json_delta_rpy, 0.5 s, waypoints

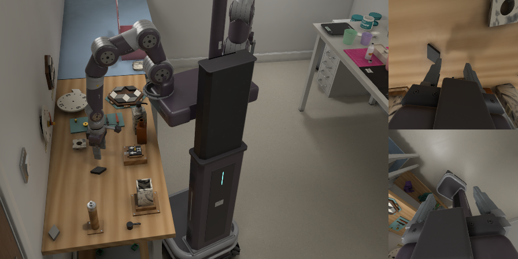R 245 -364 277, 0 0 -100, -68 -73 0, 94. L 100 456 67, 1 -1 -100, 80 -60 2, 56. Base. Camera -1233 799 1336, 65 -40 -64, -49 -87 5

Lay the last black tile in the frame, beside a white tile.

{"right": {"position": {"x": -0.7, "y": 0.2, "z": 0.1}, "rotation": {"roll": -0.1, "pitch": 0.0, "yaw": 0.0}}, "left": {"position": {"x": -51.1, "y": 31.3, "z": -11.9}, "rotation": {"roll": 0.4, "pitch": 0.7, "yaw": -2.3}}}
